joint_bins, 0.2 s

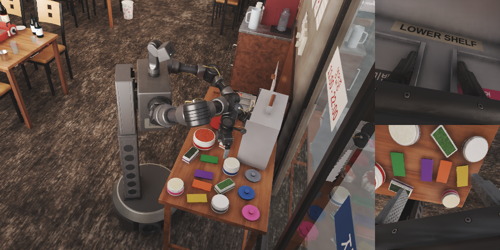R joints -22 131 28 130 -63 28 154, 384 -396 300, 0 0 -100, 0 -100 0, 110. L joints 82 0 -104 71 -19 -37 -70, 717 -123 150, 75 -44 -49, -50 -87 0, 70. Torso joints 696. Base. Camera -28 -1447 1411, 15 74 -66, 99 -14 7

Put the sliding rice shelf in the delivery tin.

128 128 128 128 128 128 128 255 128 127 128 126 128 129 128 190 128 128 128 128
